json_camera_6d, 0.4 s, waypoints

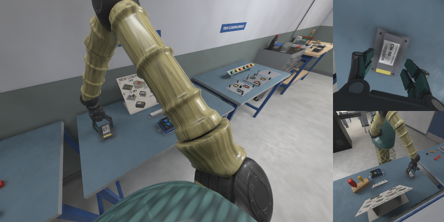R -423 104 777, -1 74 67, 87 -32 37, 78. Base. Head -43 42. Camera 1514, 0 -74 -67
{"arm": {"position": [-0.423, 0.104, 0.777], "rotation": [-0.485, -0.593, 0.643, 0.875, -0.318, 0.366], "gripper": 0.078}, "base": [0.000, 0.000, 0.000], "head": [-0.751, 0.734]}

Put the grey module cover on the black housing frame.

{"arm": {"position": [-0.425, 0.130, 0.804], "rotation": [-0.485, -0.590, 0.646, 0.875, -0.324, 0.361], "gripper": 0.078}, "base": [0.000, 0.000, 0.000], "head": [-0.749, 0.734]}
